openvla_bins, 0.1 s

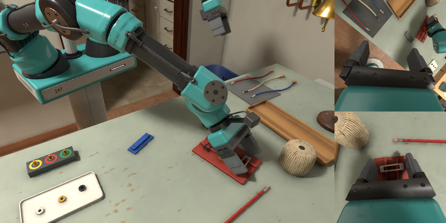R 199 120 587, 58 82 1, -65 46 -60, 70. L 187 -275 795, 35 92 16, -42 30 -86, 94. Camera 1289, 0 -79 -61

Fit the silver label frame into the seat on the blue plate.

128 128 128 128 128 128 182 128 128 128 128 128 128 255
